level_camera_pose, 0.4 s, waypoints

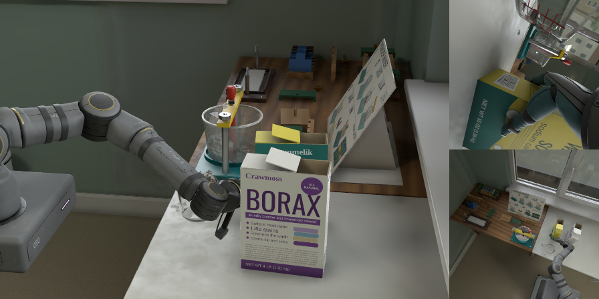R 94 754 1370, 88 39 27, -24 -12 96, 81, tips 13 -11 103, 18 90 104, 3 75 105. Base. Camera 821, -1 42 91, 100 1 0
R524689592588539527476488596081t500500500i500500500m500500500 B500500500

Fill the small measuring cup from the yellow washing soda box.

R524689592588539527476488596058t503519502i499499500m500489501
